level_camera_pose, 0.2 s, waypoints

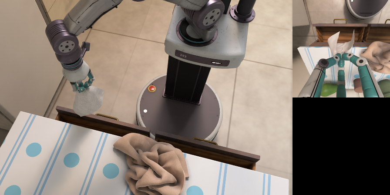R -208 720 438, 0 100 0, 71 0 -70, 0, tips 0 -5 124, 7 4 121, -6 4 123. Camera 1639, -1 88 48, 100 1 0
R448680360500600500571500430000t500500500i500500500m500500500

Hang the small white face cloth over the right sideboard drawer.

R448680360500600500571500430033t500526480i474485476m529483472
